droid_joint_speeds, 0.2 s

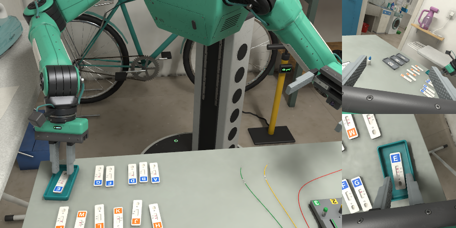R joints 74 2 -85 69 -118 71 32, 680 137 834, 29 21 -93, 61 -79 1, 25. L joints -35 24 70 131 -77 53 -27, 341 558 1040, 98 -16 -7, -14 -97 20, 110. Torso joints 591. Camera 965 767 1437, -59 -57 -57, -69 72 0

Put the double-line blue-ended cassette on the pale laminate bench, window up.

[-0.05, -0.01, -0.03, -0.05, -0.03, -0.06, -0.01, 0.78, 0.00, 0.00, 0.00, 0.00, 0.00, 0.00, 0.00, 0.00, 0.000]
